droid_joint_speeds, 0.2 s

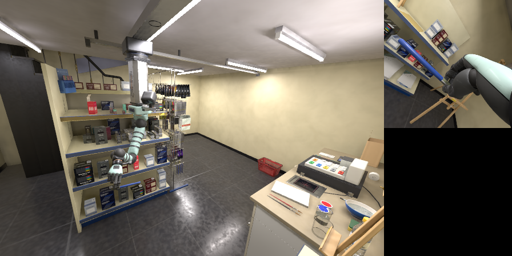R joints 52 37 95 -44 -63 17, 522 -464 186, 32 -37 -87, 85 -29 44, 6, tips 15 39 123, 22 60 125, 5 60 124, -12 43 56, -28 40 51. Torso joints 595. Base. Camera 1320 -710 776, -63 73 -26, 75 66 5

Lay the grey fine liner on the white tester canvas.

[0.00, 0.00, 0.00, 0.00, 0.00, 0.00, 1.00, 0.000, 0.000, 0.000, 0.000, 0.000, 0.000, 0.000, 0.000, 0.000, 0.000, 0.000, 0.000, 0.000, 0.000, 0.000, 0.000, 0.264, -0.043, 0.40]
